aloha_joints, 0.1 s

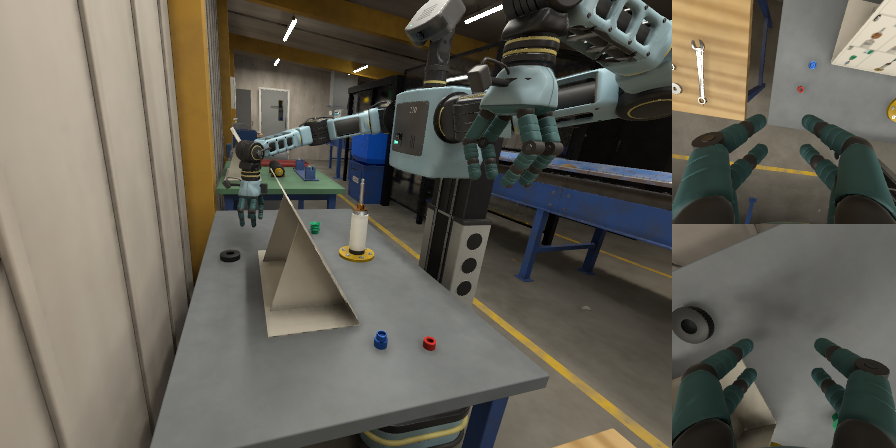R joints 75 24 -90 63 -99 78 -34, 569 -149 82, 0 0 -100, -28 -96 0, 63, tips 19 -39 131, 19 39 131, -19 39 131, -19 -39 131. L joints 73 130 -55 122 -69 102 -81, 219 499 350, 1 0 -100, 20 -98 0, 36, tips 19 26 131, 19 -26 131, -19 -26 131, -19 26 131. Torso joints 706. Base. Camera 553 855 401, -25 -92 -31, -97 25 6
[1.276, 2.272, -0.954, 2.135, -1.197, 1.780, -1.410, 0.32, 0.019, 0.026, 0.131, 0.019, -0.026, 0.131, -0.019, -0.026, 0.131, -0.019, 0.026, 0.131, 1.316, 0.414, -1.576, 1.100, -1.733, 1.370, -0.588, 0.56, 0.019, -0.039, 0.131, 0.019, 0.039, 0.131, -0.019, 0.039, 0.131, -0.019, -0.039, 0.131, 0.706, 0.000, 0.000, 0.000]

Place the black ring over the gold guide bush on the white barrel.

[1.271, 2.264, -0.953, 2.130, -1.199, 1.780, -1.408, 0.32, 0.019, 0.026, 0.131, 0.019, -0.026, 0.131, -0.019, -0.027, 0.130, -0.019, 0.025, 0.131, 1.315, 0.406, -1.576, 1.085, -1.732, 1.369, -0.595, 0.56, 0.018, -0.040, 0.131, 0.019, 0.040, 0.131, -0.019, 0.039, 0.131, -0.019, -0.039, 0.131, 0.706, 0.009, -0.003, 0.050]
